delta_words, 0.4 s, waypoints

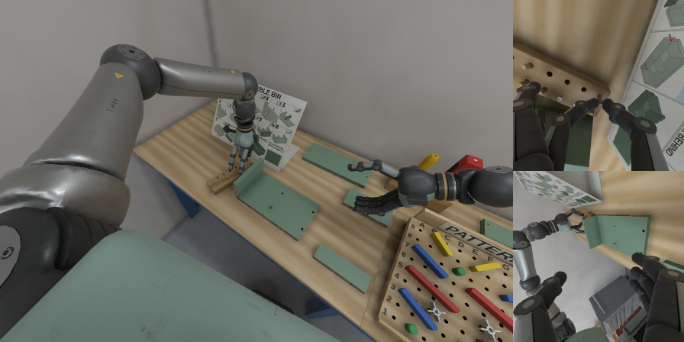R 268 409 284, -79 50 35, 35 84 -42, 97, tips 0 -58 145, 23 57 147, 0 57 147, -23 57 147. L -42 576 555, 0 100 0, 48 1 88, 3, tips 0 14 144, 23 -87 140, 0 -7 146, -23 -87 140. Base. Camera 638, 0 77 64, 100 0 0

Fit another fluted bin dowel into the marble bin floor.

R right 0 tipaway 0 open 1t500499500i500500500m500500500r500500500 L right 3 up 50 near 3 close 3t500495498i500509505m500509496r500509504 B500501500
